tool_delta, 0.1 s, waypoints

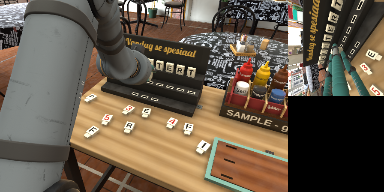R 15 377 676, 27 54 80, 71 45 -54, 35. Base. Camera 511, 0 58 81, 100 -1 0

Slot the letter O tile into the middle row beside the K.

R502494534505527505491 B500500500
